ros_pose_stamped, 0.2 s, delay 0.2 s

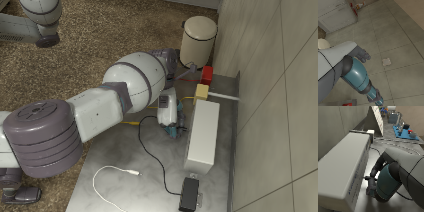R 884 -140 33, 41 -20 -89, -44 -90 1, 0, tips 24 43 133, 27 70 135, 9 55 81. L 687 302 387, 89 -43 17, -46 -87 19, 119, tips 21 13 152, 30 -130 154, 6 -130 154. Camera 729 -507 823, 10 51 -85, 99 -12 4
right_pose: {position: {x: 0.8838, y: -0.1398, z: 0.0326}, orientation: {x: 0.948, y: -0.216, z: 0.227, w: 0.056}}
right_gripper: {position: 0.0000}
right_thumb: {thumb_x: 0.0243, thumb_y: 0.0428, thumb_z: 0.1332}
right_index: {index_x: 0.0272, index_y: 0.0696, index_z: 0.1355}
right_middle: {middle_x: 0.0088, middle_y: 0.0552, middle_z: 0.0809}
left_pose: {position: {x: 0.6874, y: 0.3017, z: 0.3874}, orientation: {x: 0.637, y: -0.084, z: 0.726, w: 0.243}}
left_gripper: {position: 0.1190}
left_thumb: {thumb_x: 0.0213, thumb_y: 0.0135, thumb_z: 0.1519}
left_index: {index_x: 0.0299, index_y: -0.1296, index_z: 0.1536}
left_middle: {middle_x: 0.0058, middle_y: -0.1301, middle_z: 0.1545}

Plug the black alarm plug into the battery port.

right_pose: {position: {x: 0.8894, y: -0.1416, z: 0.0326}, orientation: {x: 0.948, y: -0.216, z: 0.228, w: 0.056}}
right_thumb: {thumb_x: 0.0246, thumb_y: 0.0460, thumb_z: 0.1320}
right_index: {index_x: 0.0275, index_y: 0.0664, index_z: 0.1341}
right_middle: {middle_x: 0.0088, middle_y: 0.0552, middle_z: 0.0810}
left_pose: {position: {x: 0.6875, y: 0.3016, z: 0.3874}, orientation: {x: 0.637, y: -0.084, z: 0.726, w: 0.243}}
